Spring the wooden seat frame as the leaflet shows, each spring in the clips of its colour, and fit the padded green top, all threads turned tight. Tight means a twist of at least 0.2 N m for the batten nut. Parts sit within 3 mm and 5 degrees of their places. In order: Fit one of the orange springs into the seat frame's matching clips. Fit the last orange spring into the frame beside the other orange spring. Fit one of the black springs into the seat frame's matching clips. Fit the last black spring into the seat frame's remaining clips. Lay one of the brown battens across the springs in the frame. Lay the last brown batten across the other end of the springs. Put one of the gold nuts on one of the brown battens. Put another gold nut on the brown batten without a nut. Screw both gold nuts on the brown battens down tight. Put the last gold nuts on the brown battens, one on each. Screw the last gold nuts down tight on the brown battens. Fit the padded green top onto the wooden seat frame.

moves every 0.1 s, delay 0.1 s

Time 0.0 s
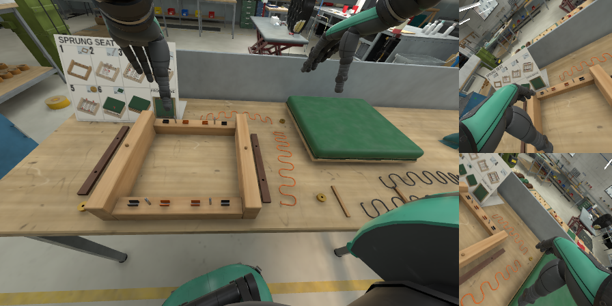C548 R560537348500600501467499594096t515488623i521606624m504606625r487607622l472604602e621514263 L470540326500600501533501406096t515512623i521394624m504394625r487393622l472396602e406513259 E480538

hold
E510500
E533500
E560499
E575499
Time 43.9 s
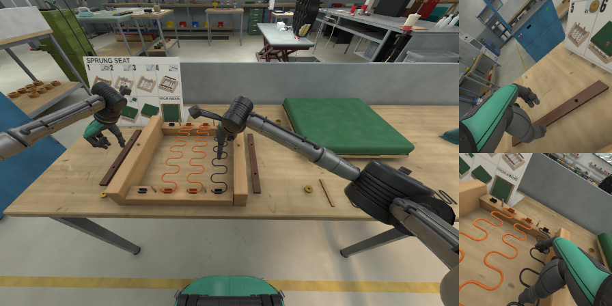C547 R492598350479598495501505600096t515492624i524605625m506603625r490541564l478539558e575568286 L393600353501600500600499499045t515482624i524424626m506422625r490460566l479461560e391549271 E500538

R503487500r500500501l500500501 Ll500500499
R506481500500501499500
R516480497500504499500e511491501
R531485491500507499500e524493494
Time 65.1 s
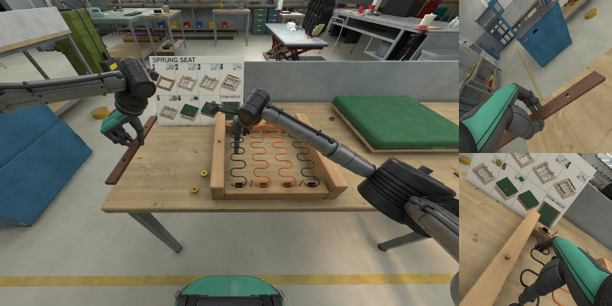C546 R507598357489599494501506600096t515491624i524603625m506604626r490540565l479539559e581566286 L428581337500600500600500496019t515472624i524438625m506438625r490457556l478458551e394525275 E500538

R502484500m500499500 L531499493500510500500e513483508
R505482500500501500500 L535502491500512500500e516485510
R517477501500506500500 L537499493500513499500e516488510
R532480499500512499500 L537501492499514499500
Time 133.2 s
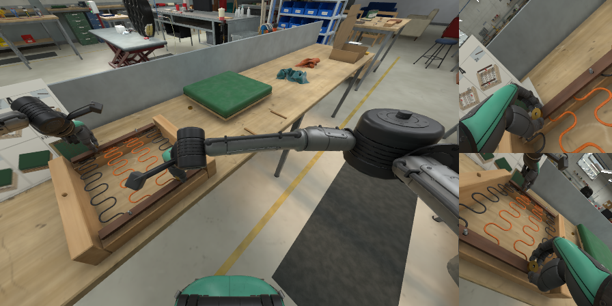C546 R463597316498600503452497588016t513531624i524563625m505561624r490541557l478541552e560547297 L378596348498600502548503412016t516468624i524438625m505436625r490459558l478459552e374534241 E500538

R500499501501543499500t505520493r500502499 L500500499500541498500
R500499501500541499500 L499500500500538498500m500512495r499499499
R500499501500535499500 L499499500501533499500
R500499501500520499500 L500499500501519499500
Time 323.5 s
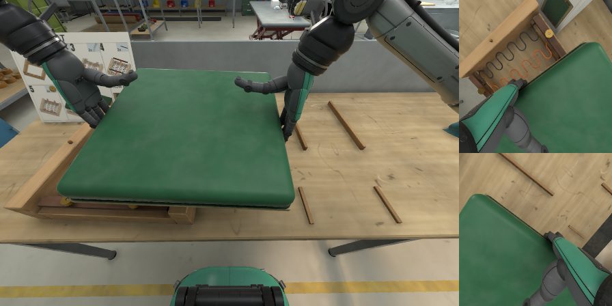C550 R514555323417556506556583500096t515464606i521630607m504630608r487631604l469625583e603541274 L445553325583556500556417496096t515536606i521370607m504370609r487369604l470376584e379515245 E500538

B500507500
Li500523512 B500509500
Rr500495504 B500509501
Lr500506504 B500509501
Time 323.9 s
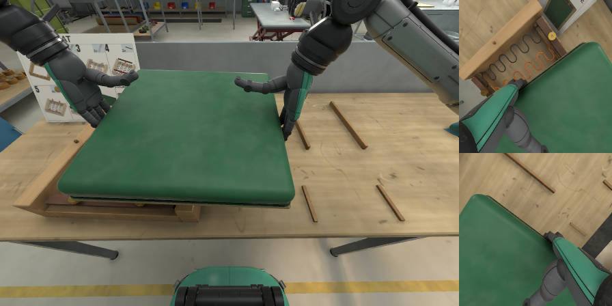C550 R514555325417556507556583501096t515464606i521630607m504630608r487630604l469625583e603541277 L445553327583556501556417496096t515536606i521370607m504370609r487369604l470376584e379515248 E500538

B500510500
B501512498
Li501522512 B501512499
Ri501475513 Lr501507505 B500511499
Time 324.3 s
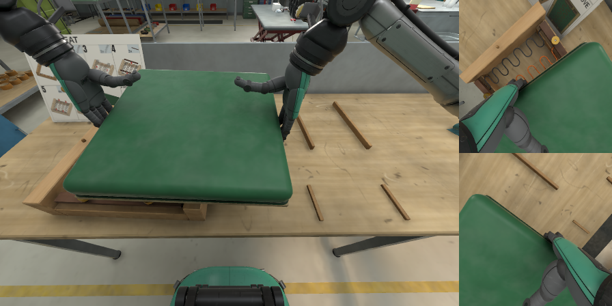C550 R514556326417556506556583500096t515464606i521630607m504630608r487631604l469625583e602541278 L445553328583556500556417496096t515536606i521370607m504370609r487369604l470376584e380515250 E500538

B499510499
B499509499
Rr500494504 B500508500
Ri500476513 B500506500
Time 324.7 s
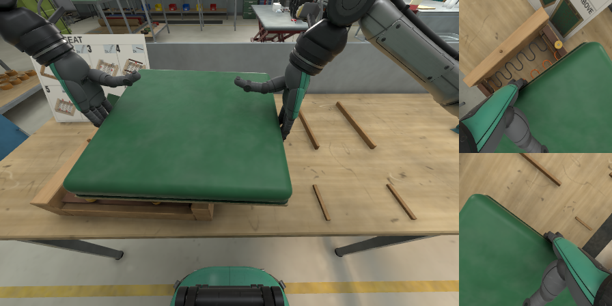C550 R514556326417556506556583500096t515464606i522630607m504630608r488631604l469625583e603542278 L445553328583556500556417496096t515536606i522370607m504370609r488369604l470376584e381515250 E500538

Li500522512r500507504 B500504500
B500503500
Ri500475513 Lr499508504
Li499522512
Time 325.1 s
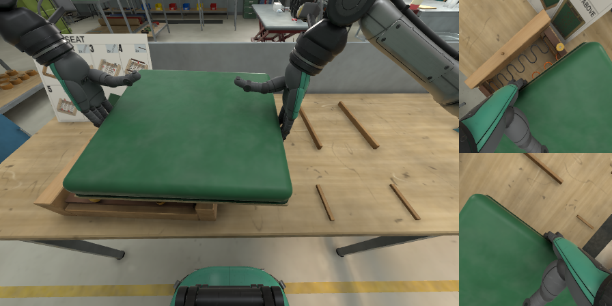C550 R514556326417556506556583500096t515464606i522630607m504630608r488631604l469625583e603541278 L445553328583556500556417496096t515536606i522370607m504370609r488369604l470376584e381515250 E500538

Ri499475513 B500501500
B500503500
B500505500
B500507500
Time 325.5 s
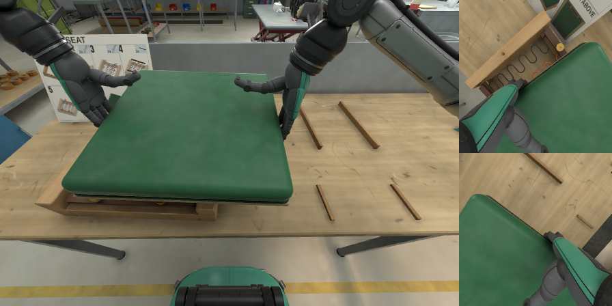C550 R514556326417555506556583500096t515464606i521630606m504630608r488631604l469625583e602541278 L445553328583556500556417496096t515536606i521370607m504370609r487370604l470376584e380515250 E500538

Lr500506505 B500508500
B500509500
Ri500474513 L511495497 B500509500
Rr499493504 B500510500
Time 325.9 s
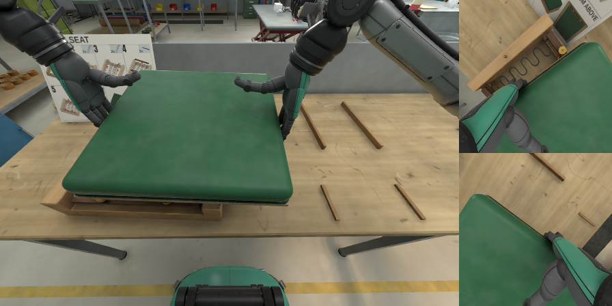C550 R514556326417556506556583500096t515464606i521630606m504630608r488631604l469625583e602541278 L445553328583556500556417496096t515536606i521370607m504370609r487369604l470376584e381515250 E500538

B500510500
Li501523512 B500511500
Ri500475512 Lr500508504 B500511500
B500510500
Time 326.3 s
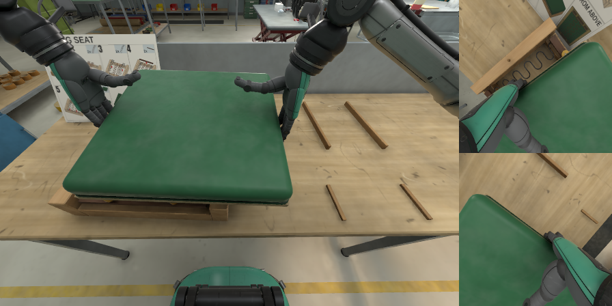C550 R514556326417556506556583500096t515464606i521629607m504630608r487631604l469625583e602541278 L445553328583556500556417496096t515536606i521370607m504370609r487368604l470376584e380515250 E500538

Rr500494504 B500509500
Ri500476512 B500508500
B500507500
Ri500477512 Li500522512 B500506500
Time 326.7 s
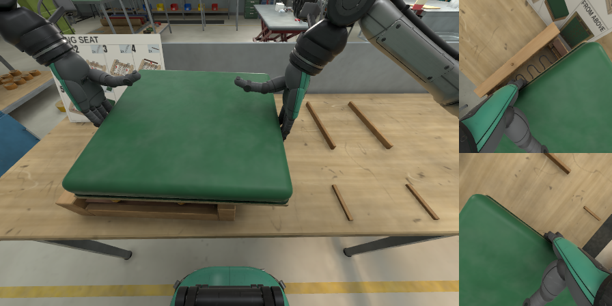C550 R514556326417556506556583500096t515464606i521629607m504630608r487630605l469625583e602541278 L445553328583556500556417496096t515536606i521370607m504370609r487369604l470376584e381515250 E500538

Lr500507505 B500505500
B500504500
hold
Rr500494503
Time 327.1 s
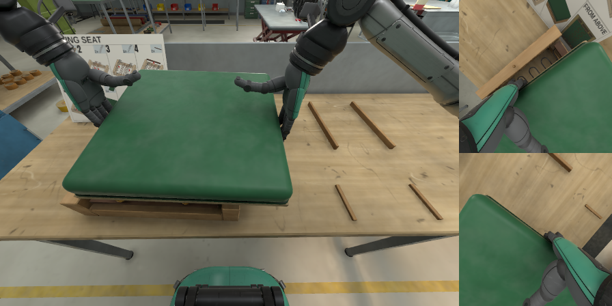C550 R514556326417556506556583500096t515464606i521629607m504630608r487631604l469625583e603541278 L445553328583556500556417496096t515536606i521370607m504370609r487369604l470376584e381515250 E500538

B500501500
Ri500478513 B500503500
B500505499
Ri500477513 B500507500
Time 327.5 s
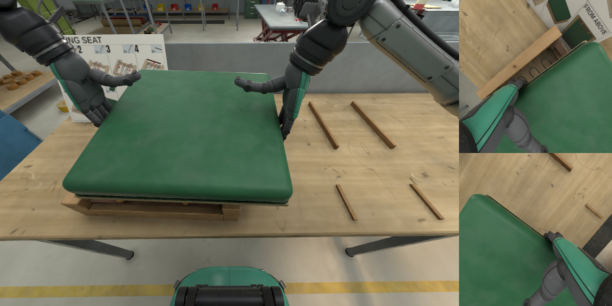C550 R514556326417555506556583500096t515464606i521630607m504630608r487631604l469625583e602541278 L445553328583556500556417496096t515536606i521370607m504370609r487369604l470376584e380515250 E500538

Rr500494504 B500508500
Ri500475513 B500509500
Rr500494505 B500509500
Ri500474513 B500510500
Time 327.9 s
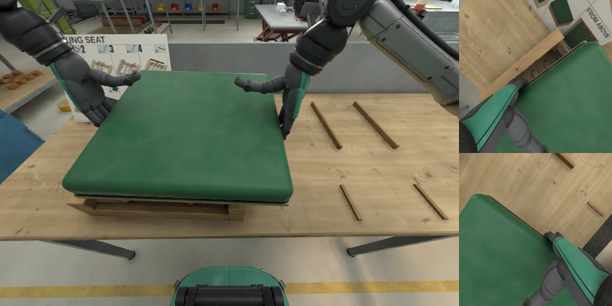C550 R514556326417556506556583500096t515464606i521631606m504630608r487631604l469625583e602541278 L445553328583556500556417496096t515536606i521370607m504370609r487369605l470376584e381515250 E500538

B500510500
Rr500493504 B500511500
B500511500
Rr500493504 B500510500
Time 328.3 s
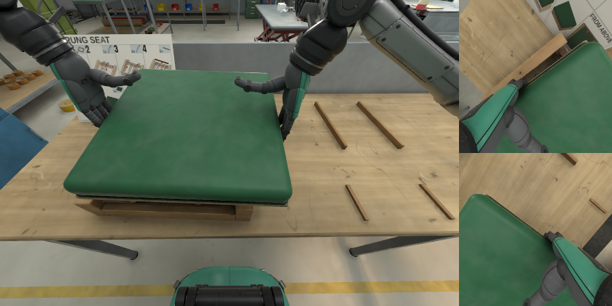C550 R514556326417556506556583500096t515464606i521630607m504630608r487631604l469625583e602541278 L445553328583556500556417496096t515536606i521370607m504370609r487369604l470376584e380515250 E500538

B500509500
B500508500
B500507499
Lr500508504 B500506500
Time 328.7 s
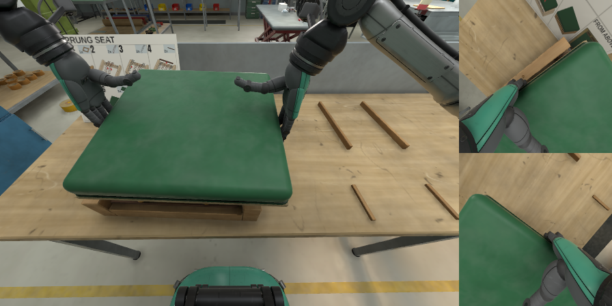C550 R514556326417556506556583500096t515464606i521629607m504630608r487631604l469625583e602541278 L445553328583556500556417496096t515536606i521370607m504370609r487369604l470376584e381515250 E500538

B500504500
B500503500
hold
B500503500
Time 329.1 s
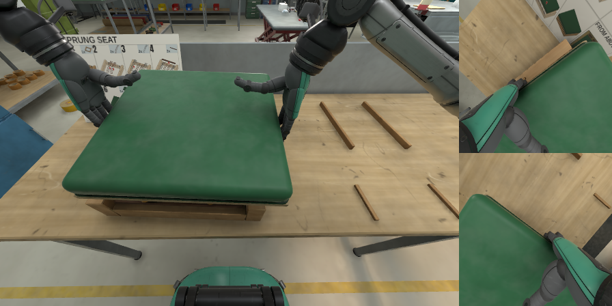C550 R514556326417556506556583500096t515464606i521629607m504630608r487631605l469625583e602541278 L445553328583556500556417496096t515536606i521370607m504370609r487370604l470376584e380515250 E500538

B500506500
B500511500
Ri500477513 B500514500
Li501522512 B500514500
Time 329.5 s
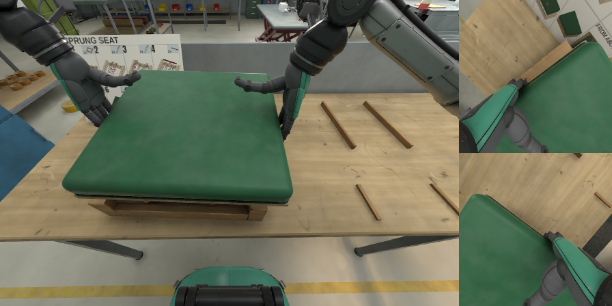C550 R514556326417555506556583500096t515464606i521629607m504630608r487631604l469625583e602541278 L445553328583556500556417496096t515536606i521370607m504370609r487370604l470376584e380515250 E500538

B500511500
Ri500476513
Lr500506505
Ri500475513 Li500522512
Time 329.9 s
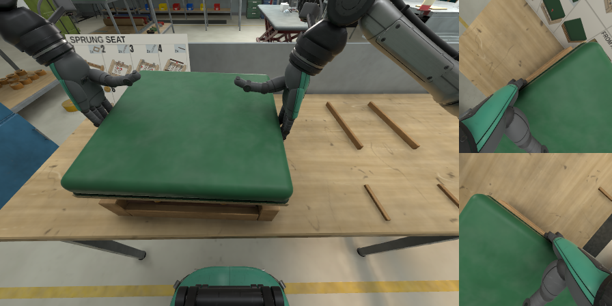C550 R514556326417556506556583500096t515464606i521631606m504630608r487631604l469625583e603541278 L445554328583556500556417496096t515536606i521370607m504370609r488370604l470376584e381515250 E500538

hold
hold
hold
hold
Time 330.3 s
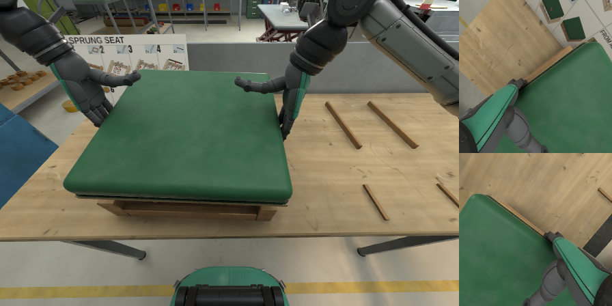C550 R514556326417556506556583500096t515464606i521630607m504630608r487631604l469625583e602541278 L445553328583556500556417496096t515536606i521370607m504370609r488369604l470376584e380515250 E500538

Ri500475513
Ri500475512
Lr500508505
hold
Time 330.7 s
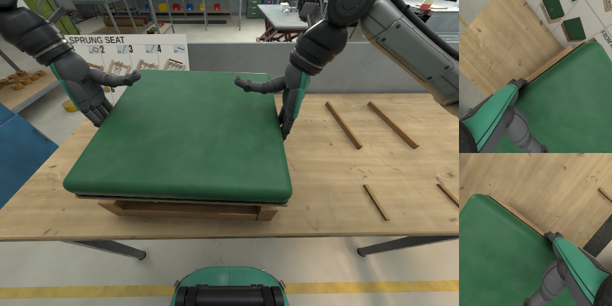C550 R514556326417556506556583500096t515464606i521630607m504630608r487631604l469625583e602541278 L445553328583556500556417496096t515536606i521370607m504370609r488369604l470376584e380515250 E500538

R489496498 L511496498
R489500501498499503500 L510501501498501496500
R489505505496499503500 L510506504495501496500
R488506506495499504500 L509509505495501497500
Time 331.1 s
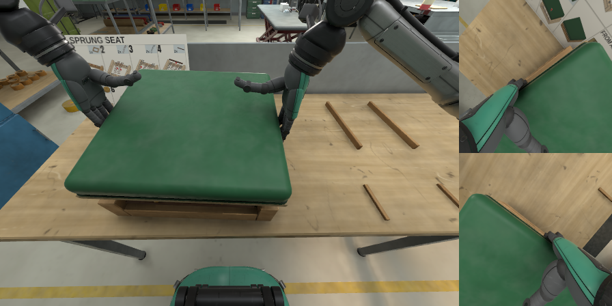C550 R514557327417556506556583499096t515464606i521629607m504630608r487631604l469625583e602542279 L445554329583556500556417497096t515536606i521370607m504370609r488369604l470376584e381515251 E500538

R488506505496498504500 L509508505496501497500r499509504
R489507501497498504500i500477512 L510509502497501496500i499522512
R490508499 L511509499498501496500
R490504497i500478512 L511504497i499522511
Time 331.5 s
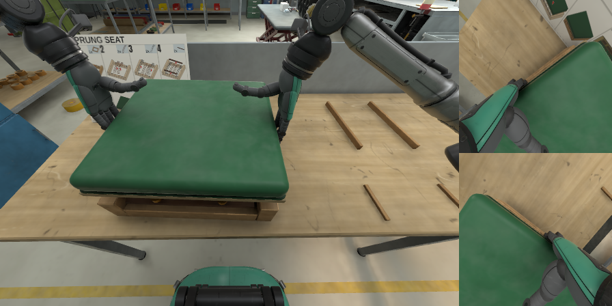C550 R514563329417556501556583494096t515464606i521629607m504630608r488630605l469625583e600544280 L445561332583555496555417502096t515536606i521370607m504370609r488370604l470376584e383516255 E500538

L511498497r500507504
Lr500506504
hold
R489496498500499503500 L511496497r500506505
